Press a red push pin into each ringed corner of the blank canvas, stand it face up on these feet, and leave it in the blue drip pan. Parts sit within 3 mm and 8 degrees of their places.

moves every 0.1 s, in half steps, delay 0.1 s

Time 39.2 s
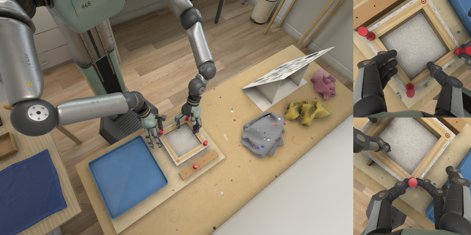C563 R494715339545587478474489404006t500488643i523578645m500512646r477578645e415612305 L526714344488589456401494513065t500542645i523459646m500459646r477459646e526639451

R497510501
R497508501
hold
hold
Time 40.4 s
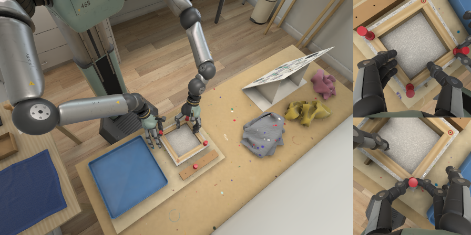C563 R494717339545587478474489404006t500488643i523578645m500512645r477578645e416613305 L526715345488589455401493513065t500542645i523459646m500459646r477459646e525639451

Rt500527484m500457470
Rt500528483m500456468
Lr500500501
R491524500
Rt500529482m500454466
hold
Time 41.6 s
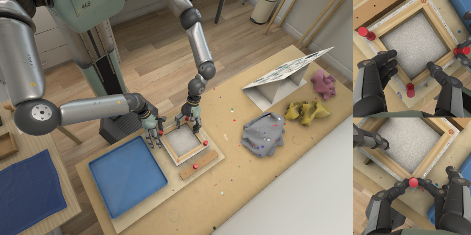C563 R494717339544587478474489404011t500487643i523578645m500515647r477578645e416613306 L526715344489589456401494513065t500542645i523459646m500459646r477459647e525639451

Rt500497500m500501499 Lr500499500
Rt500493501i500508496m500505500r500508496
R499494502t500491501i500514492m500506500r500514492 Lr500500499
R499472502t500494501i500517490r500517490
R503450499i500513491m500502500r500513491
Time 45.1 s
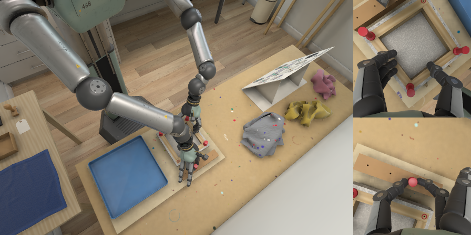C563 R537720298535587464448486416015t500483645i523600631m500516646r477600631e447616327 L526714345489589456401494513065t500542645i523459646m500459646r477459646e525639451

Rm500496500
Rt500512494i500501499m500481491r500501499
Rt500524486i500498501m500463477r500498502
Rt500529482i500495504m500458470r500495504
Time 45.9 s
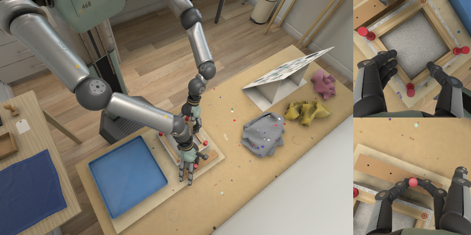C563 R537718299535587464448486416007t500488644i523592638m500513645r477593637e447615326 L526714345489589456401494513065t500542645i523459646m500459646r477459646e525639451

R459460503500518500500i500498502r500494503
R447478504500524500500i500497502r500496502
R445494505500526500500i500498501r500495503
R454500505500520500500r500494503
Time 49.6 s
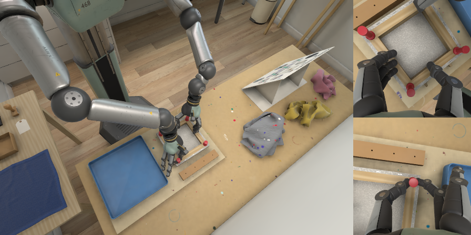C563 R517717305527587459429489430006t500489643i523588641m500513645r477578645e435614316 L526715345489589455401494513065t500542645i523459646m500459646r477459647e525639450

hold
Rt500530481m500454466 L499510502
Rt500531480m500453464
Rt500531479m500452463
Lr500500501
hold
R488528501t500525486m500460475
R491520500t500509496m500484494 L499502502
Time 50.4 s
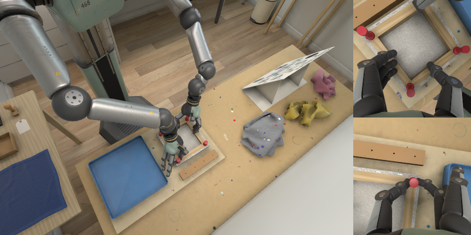C563 R517718305526587459429489430006t500490642i523588641m500514645r477578645e435615316 L526715345489589455401494513065t500542645i523459646m500459646r477459646e525639450

R493512501502500501500t500499500m500499500 L500496500500498500500
R496504500m500499500 L500496500
R496496500500500500500t500499500m500499500
Rt500499500m500499500
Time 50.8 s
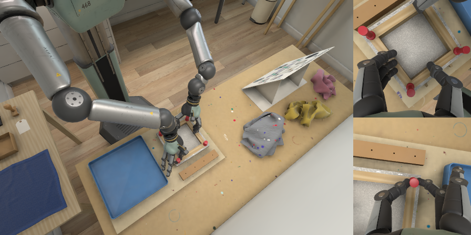C563 R517718305526588459429489430010t500488642i523588641m500516646r477578645e435615316 L526715345489589456401494513065t500542645i523459646m500459646r477460647e525640451

R497496501t500497500m500501500 L497494501
Rt500493501i500505497m500504500r500508496 L499482502500496500500
R499494502t500490502i500506496m500506500r500514492 L503474503500492500500t500498500i500502500m500502500r500502500
R498480499t500493502i500511491m500504501r500518488 L508484506500482500500t500495500i500505500m500505500r500505500
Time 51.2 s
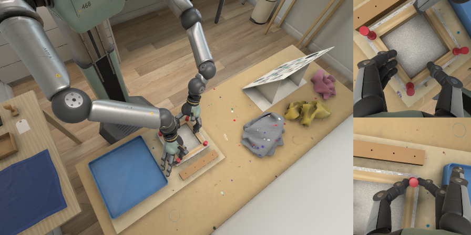C563 R517717305526588459429488430015t500485643i523589640m500517646r477580645e435614316 L526713345490589455401494511065t500542645i523459646m500459646r477459647e526640451

R498464499i500509493r500513491 L510498507500472500500
R494450499r500510492 L512506508500468500500t500495500i500505500m500505500r500505500
R486444496i500505496r500506495 L515504507500468500500t500495500i500505500m500505500r500505500
R475446482t500499500i500503497r500505496 L515506507500466500500t500495500i500505500m500505500r500505500
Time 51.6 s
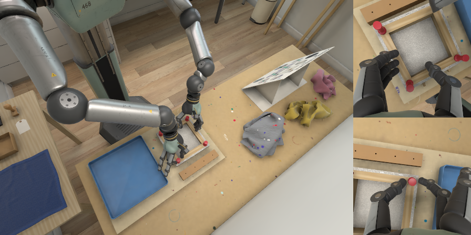C563 R516711304526588459429489430026t500478645i523599632m500522647r477597633e433611313 L529712345498589454400494493056t500538645i523464647m500464646r477464647e524642454

R463456476r500503498 L515504507498466499500i500502500m500502500r500503500e477526507
R464470477i500502498 L512506508501468498500t500486497i500507499m500507499r500508498e466532506
R473482483i500504497 L512506508501468498500t500499500i500501500m500501500r500501500e463530503
R486488491 L513504506498468499500e464526501
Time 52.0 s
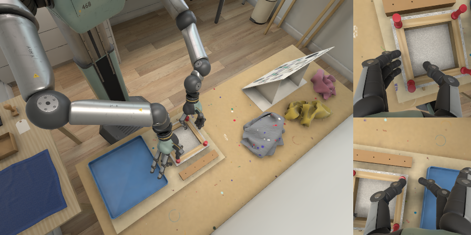C563 R510701300526587459429489430026t500478645i523600632m500522647r477603629e426605307 L533713347509589456405494468045t500531644i523469646m500469646r477469647e519647457

Ri500502498 L515504507500472500500e467524500
L511504505500478500500r500499500e473518496
L506502505500484500500t500501500e483512499
L503500503e492506498
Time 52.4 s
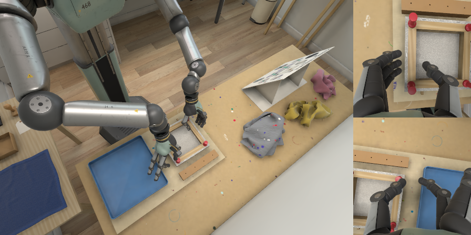C563 R508700299526588459429489430026t500478645i523603629m500522647r477602629e425604306 L536714348518589458414494449046t500532645i523469646m500469646r477469647e512652457

L499498502499498497500
hold
L499500502500500500500
hold
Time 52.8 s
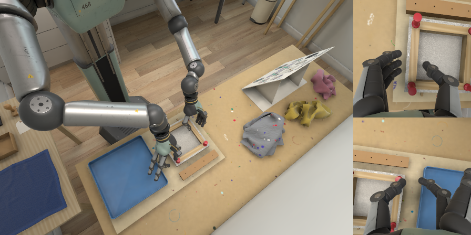C563 R508700298526588459429489430026t500478645i523603629m500522647r477602629e425604306 L536714348520589459416494446046t500533645i523469647m500469646r477469647e511653458

L497498501
hold
Rt500492503i500496504m500507502r500496503
Rt500475505i500487510m500523504r500487509
Rt500462504i500478515m500536503r500479514
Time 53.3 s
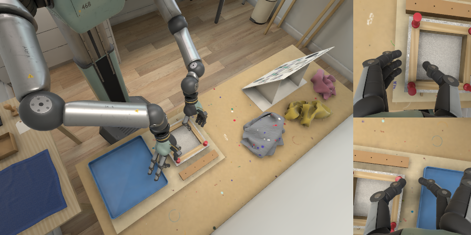C563 R508700299526588459429489430029t500476645i523602629m500523647r477601630e425604306 L536714348520589459416494446046t500533645i523469647m500469646r477469647e511653458

Rt500458498i500476513m500543497r500477513
Ri500483508m500531495
Rt500479495
hold
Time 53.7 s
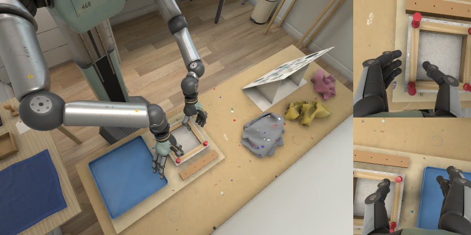C563 R508700299526588459429489430114t500435648i523577645m500567648r477577645e425604306 L536714348520589459416494446046t500533645i523469647m500469646r477469647e511653458

Rt500494498i500499501
Rt500500499i500497501m500498500r500497501 L499500502
Rt500504499i500493500m500494500r500494500 L499514502e494504495
Rt500507499i500491500m500491500r500491500 L500528500t500499500i500502500m500501500r500502500e483508494
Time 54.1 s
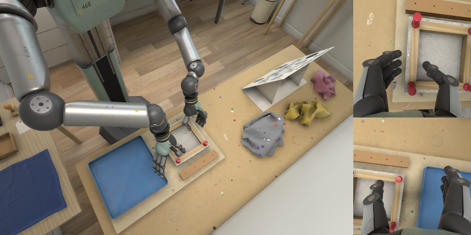C563 R508700299526588459429489430126t500426645i523574647m500573647r477574646e425604306 L536715348520589459416494446046t500533645i523469647m500469646r477469647e511653458

Rt500509500i500490500m500490500r500490500 L499532502500498500500t500495500i500505500m500505500r500506500e478510494
Rt500510500i500490500m500490500r500490500 L500528500t500492500i500508500m500508500r500509500e481510493
Rt500509500i500490500m500490500r500490500 L499518502t500489500i500510500m500511500r500511500e487506494
R497496503501500498500t500507500i500489500m500490500r500489500 Lt500497500i500501500m500501500r500501500
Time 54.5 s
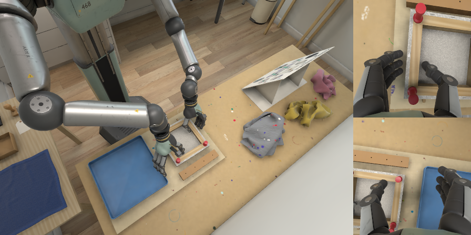C563 R508700299526588459429489430107t500436645i523561647m500560647r477562647e425604306 L536721348520589459416494446038t500529645i523473647m500473646r477474647e507656457

R491488505510500493500t500506500i500489500m500489500r500489500 Lt500490498i500505499m500505499r500505499
R484480506518500489500t500507500i500489500m500489500r500489500 Lt500479491i500510496m500510496r500511496
R475468506530498483500t500508500i500489500m500489500r500489500 Lt500468484i500517494m500517494r500518494
R469460510538498480500t500509499i500489500m500489500r500488500 Lt500467481i500516494m500518493r500521492
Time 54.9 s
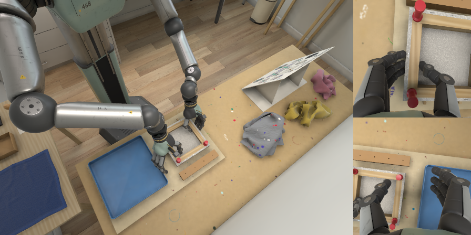C563 R507698299530589465429497430086t500443646i523548647m500547647r477548647e419603303 L536722348520589459416494446025t500522644i523480645m500479646r477478646e506656457

R465456510541498477500t500509499i500488500m500489500r500488500 Lt500466481i500515495m500520493r500523492
R466456513541496477500t500510500i500495500m500495500r500495500 L497496501t500471485i500513496m500519494r500521493
R467456514541496477500t500510500i500495500m500496500r500495500 L499490502495500506500t500468482i500516495m500521492r500523491
R469460514541498477500t500510500 L501482503489500515500t500470484i500514496m500520493r500522492
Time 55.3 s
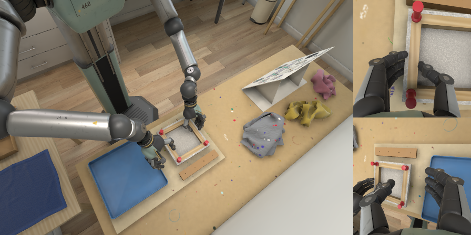C563 R500689302545589493432528432065t500453645i523536647m500536647r477536647e397600297 L536722348521589459416494445023t500520643i523482645m500479646r477479646e506656457

R474468519541498477500t500502500i500499500m500499500r500499500 L501476503485500522500t500469484i500514495
R483472523542498475500t500509499i500494499m500493499r500494499 L501470503483500527500t500468482i500515494m500521492r500523491
R496484529542496475500t500501500i500499500m500499500r500499500 L503464503479500530500
R505494533541496477500t500504500 L503466503479500530500
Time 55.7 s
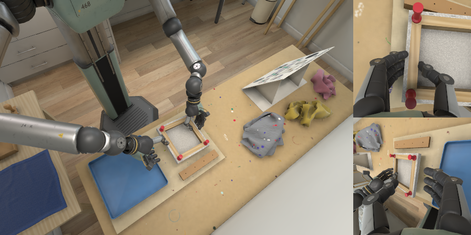C563 R495681306559578520441559445054t500461645i523533647m500533647r477533647e381600297 L536717348508587451419477447023t500520643i523483645m500479646r477479646e504657458

R512504536539498478500t500502500 L502470505479500530500
R516510538536498479500 L503470503481500527500
R515510534530498483500 L501474503485500522500
R511504523520500490500t500501500 L499480502491502516500
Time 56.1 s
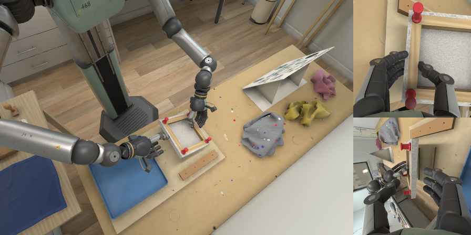C563 R498682314570558542454581465051t500464645i523532647m500533647r477532647e378607299 L536711348490578439426453452023t500520643i523483645m500479646r477479646e504657457

R505502513510500493500 L500490504494502508500
L501494503497500503500
R498498504500500500500
hold
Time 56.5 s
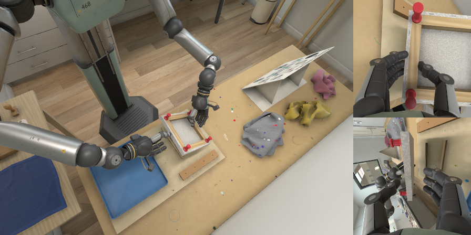C563 R499682316573550547459587473050t500465645i523532647m500533647r477532647e379610300 L536708348484574435430445455023t500520643i523483645m500479646r477479646e505656456

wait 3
L500498504
R502498505 Lt500468483m500522491
hold
hold
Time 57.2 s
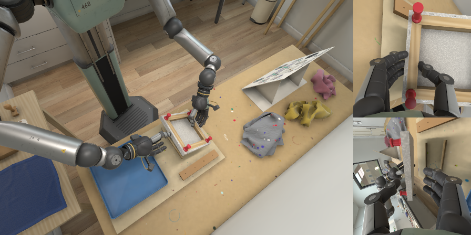C563 R499682317573550547458587473050t500465645i523532647m500533647r477532647e379610300 L536708348484575435430445454023t500520643i523483645m500479646r477479646e505656456

hold
R512492512499502506500t500503500i500496500m500496500r500496500
R528488522499506511500t500507500i500493500m500493500r500493500
R534494527499506511500t500510500i500490500m500490500r500490500
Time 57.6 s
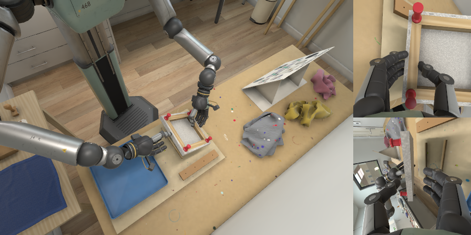C563 R500682317572551547456586473049t500465645i523532647m500532647r477532647e380610300 L536708348484575435430445454023t500520643i523483645m500479646r477479646e505656456

R534504527500504509500t500511500i500489500m500489500r500489500
R529512522t500512500i500489500m500489500r500489500
R525514518t500512500i500488500m500488500r500489500
R514508513t500511500i500494500m500494500r500501500
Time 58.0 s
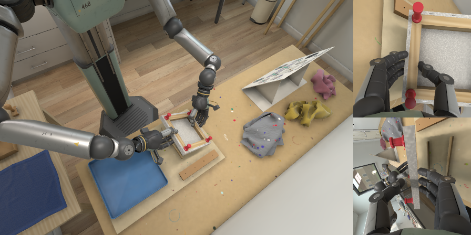C563 R508683322570556545450583475026t500477645i523520647m500520647r477521647e387611300 L537708348484574435430445454023t500520643i523483645m500479646r477479646e505656456

Rt500505500i500499499m500500499 L498498504
Rt500505498i500495498m500495498r500494498 Lt500469484i500516494r500524491
Rt500516492i500487495m500487495r500486496
Rt500526485i500480492m500480492r500481493
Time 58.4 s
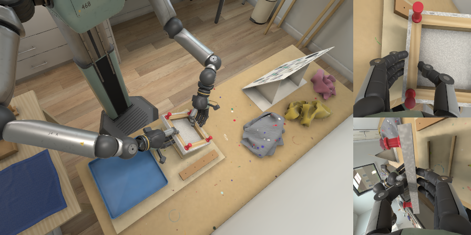C563 R510684323570555545450583475015t500484645i523516647m500517647r477519647e388612301 L537708348483574435430445455023t500520643i523483645m500479646r477479646e505656456

Rt500530482i500480492m500479492r500481493
Rm500481492r500482493
hold
Rt500529483
Rr500483493
Lt500470485i500515494
hold
Lt500477490i500512496m500517494r500518494
Lt500492497i500504498m500506498r500506498
Rt500528484m500482493 Lt500501500i500499500m500499500r500499500
hold
Lt500501500i500499500
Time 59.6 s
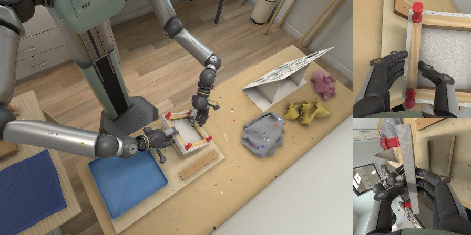C563 R510684323570556545450583475012t500485644i523514647m500514646r477515646e389612301 L537708348483574435430445455025t500521643i523483645m500478646r477477647e505656456

L499498502i500498500m500499500r500499500
Lt500503500i500496500m500497500r500497500
Lt500507501i500491501m500494500r500494500
Lt500510501m500495500r500495500
Lt500507501i500493501
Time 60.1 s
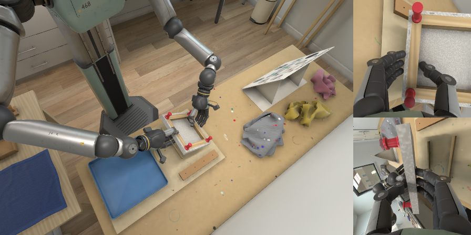C563 R510684323570556545450583475012t500485644i523514647m500514646r477515646e389612301 L537708348484574435430445455035t500526644i523476646m500473647r477473647e505656456

Lt500504501
Lt500502501
L500494504t500502501
L511476509
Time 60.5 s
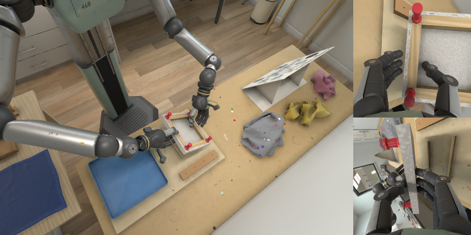C563 R510684323570556545450583475012t500485644i523514647m500514646r477515646e389612301 L537708348484574435430445455042t500531645i523472647m500471647r477471647e505656456

L526456514
L545440516500498496500t500499500
L559438516502498492500e545472499
L577444509503496484500
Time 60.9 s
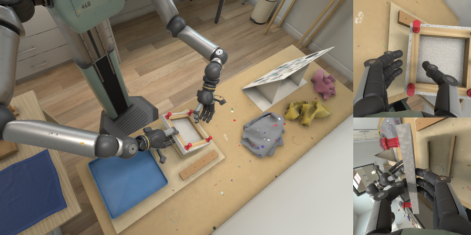C563 R510684323570556545450583475012t500485644i523514647m500514647r477515646e389612301 L544699350486575435429447454043t500532645i523471647m500471647r477471647e509654456

R497496501503502499500 L590458502505494476500
R492488498514508504500 L595466495504494471500
R485480493527514508500 L597466494504492471500
R479470488542522513500 L597468496504492471500
